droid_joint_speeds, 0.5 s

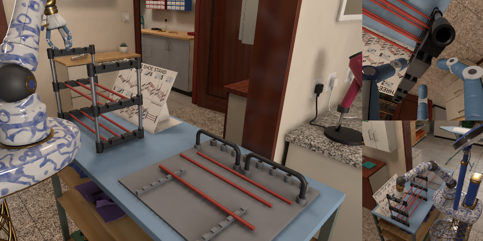R joints -44 35 30 65 -30 81 -16, 379 467 1155, 23 -1 -97, 3 100 0, 57, tips 0 -37 147, 31 18 147, -31 19 147. Torso joints 580. Base. Camera -97 -881 1366, 61 68 -40, 75 -66 2

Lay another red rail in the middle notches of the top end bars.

[0.30, -0.29, -0.04, 0.17, 0.18, 0.02, 0.01, 0.71, 0.000, 0.019, -0.001, -0.009, -0.004, -0.002, 0.012, -0.007, -0.002, 0.000, 0.000, 0.000, 0.000]
